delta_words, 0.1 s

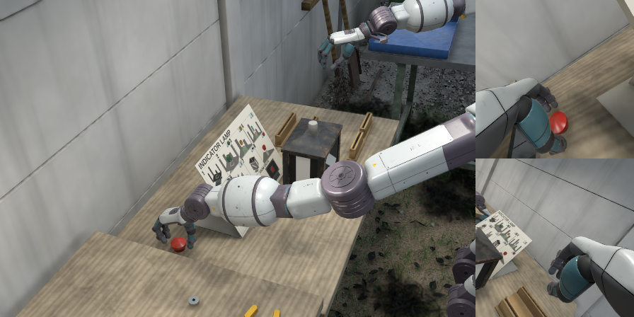R 295 931 1925, -42 91 0, -91 -42 -1, 16, tips 22 40 153, 34 76 154, 9 77 154. L -272 1230 1309, -4 100 2, 91 4 -41, 69, tips 21 -13 153, 34 -103 155, 9 -103 155. Base. Camera 2029, -4 57 82, 100 6 0

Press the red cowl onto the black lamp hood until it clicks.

R right 0 open 1t500500500m500500500 L down 10 away 1 tipaway 0 close 1t500500500i500500500m500500500 B500500500
